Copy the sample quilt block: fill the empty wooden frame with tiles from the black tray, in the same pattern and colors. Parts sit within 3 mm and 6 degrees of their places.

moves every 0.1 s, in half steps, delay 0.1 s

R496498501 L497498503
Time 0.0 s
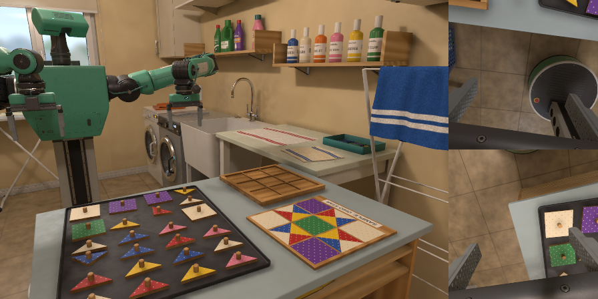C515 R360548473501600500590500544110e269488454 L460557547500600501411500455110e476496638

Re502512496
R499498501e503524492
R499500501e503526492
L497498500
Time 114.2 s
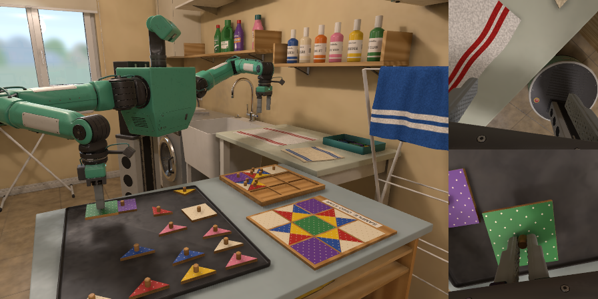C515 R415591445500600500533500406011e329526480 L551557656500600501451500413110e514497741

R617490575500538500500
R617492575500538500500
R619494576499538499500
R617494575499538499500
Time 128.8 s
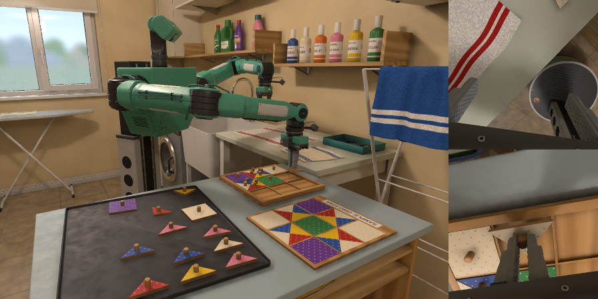C515 R566595539500600500550500413011e482527501 L552557656500600501451500413110e514497741

R495498494
hold
hold
hold
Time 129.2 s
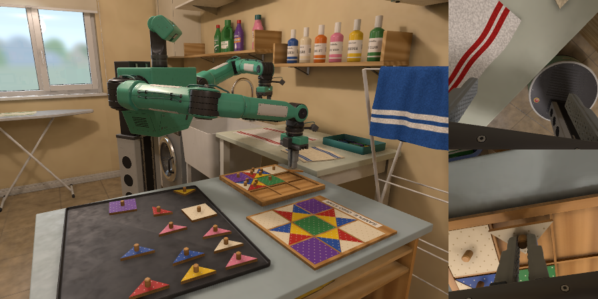C515 R566595538500600500550500413011e481527500 L552557656500600501451500413110e514497741

R494506500
R490514498
R492520497
R496518498
R497518500
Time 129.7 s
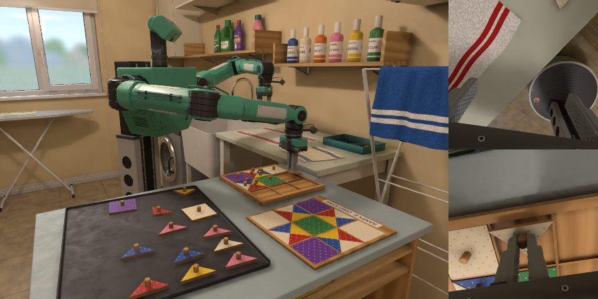C515 R565598538500600500550500413011e481528500 L552557656500600501451500413110e514497741

R497516500500502500500
R499510501
R499506501
R499504501
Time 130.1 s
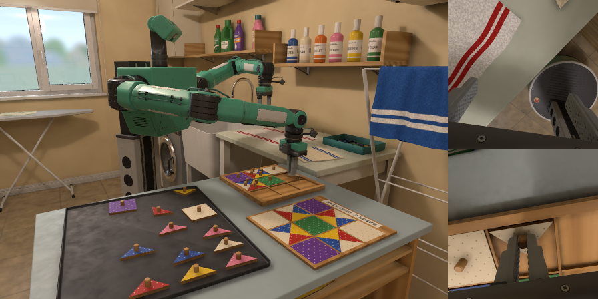C515 R565601538500600500549500413011e481530500 L552557656500600501451500413110e514497741

hold
R499500499
hold
hold
hold
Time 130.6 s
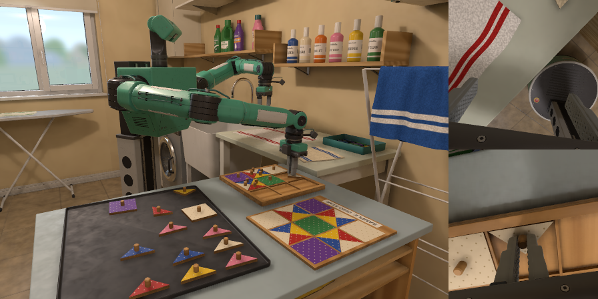C515 R566602538500600500549500413011e481531501 L552557656500600501451500413110e514497741

R497500500500500500510
hold
hold
hold
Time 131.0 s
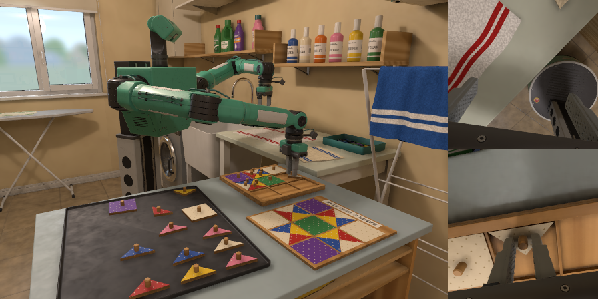C515 R566602538500600500549500413021e481531501 L552557656500600501451500413110e514497741

R496486498
R496468498
R491458492500502500510
R478460482500506500500
R461466462500514500500
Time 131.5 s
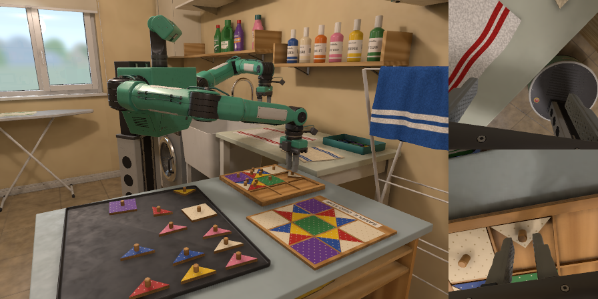C515 R565597538500600500549500413031e481528500 L552557656500600501451500413110e514497741

R443474441501522499500
R425480425503528500500
R412486413501534501500
R404490404500536500500
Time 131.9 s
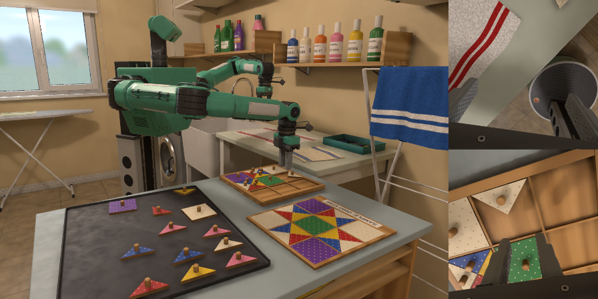C515 R555592527500600500536500407031e471524486 L552557656499600501451500413110e514497741

R400494402500538500500
R398494401501538501500
R401494401500538503500e400488439
R401494401499538501500
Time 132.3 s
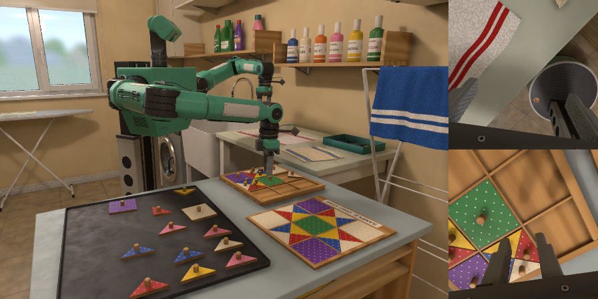C515 R535590507501600500510500400031e450523469 L552557656500600501451500413110e514497741

R401496401500538500500
R400498402501538501500
R401498401501538501500
R401498401499538501500
